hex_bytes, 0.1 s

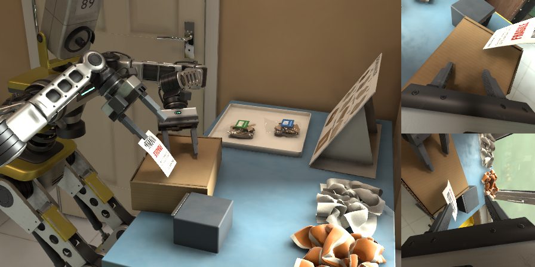R -114 496 1107, 71 67 -22, 64 -75 -19, 70. L -44 613 1200, 15 71 -69, -98 2 -19, 64. Base. Camera 717, 0 42 91, 100 -1 0

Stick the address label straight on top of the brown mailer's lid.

8008008008008008005CF7E98038198008008006AA800800800
